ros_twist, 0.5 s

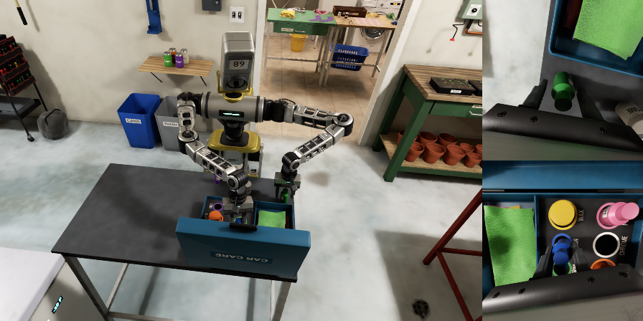R 574 88 93, 25 6 -97, 24 -97 0, 33. L 342 280 47, 0 0 -100, 1 -100 0, 59. Base. Camera 1285 140 1040, -76 -5 -65, -10 99 4

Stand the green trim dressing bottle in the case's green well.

right_twist: {linear: {x: 0.003, y: 0.004, z: -0.012}, angular: {x: 0.00, y: 0.00, z: 0.00}}
right_gripper: {position: 0.029}
left_twist: {linear: {x: 0.000, y: 0.000, z: 0.000}, angular: {x: 0.00, y: 0.00, z: 0.00}}
left_gripper: {position: 0.059}
cmd_vel: {linear: {x: 0.000, y: 0.000}, angular: {z: 0.000}}
